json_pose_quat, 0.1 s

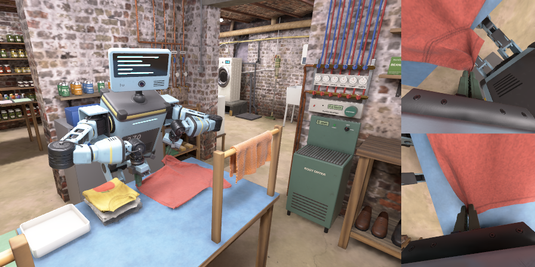R 359 -190 853, -7 0 -100, 99 12 -6, 5. L 239 106 901, -46 0 -89, -74 -56 38, 3. Base. Camera 1307 -733 1478, -65 69 -32, 73 69 1
{"right": {"position": [0.359, -0.190, 0.853], "rotation": [0.026, -0.663, -0.748, 0.021], "gripper": 0.005}, "left": {"position": [0.239, 0.106, 0.901], "rotation": [0.110, 0.857, -0.457, -0.212], "gripper": 0.003}, "base": [0.000, 0.000, 0.000]}

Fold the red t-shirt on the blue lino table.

{"right": {"position": [0.365, -0.190, 0.862], "rotation": [0.036, -0.660, -0.750, 0.028], "gripper": 0.006}, "left": {"position": [0.254, 0.103, 0.925], "rotation": [0.110, 0.854, -0.466, -0.203], "gripper": 0.000}}
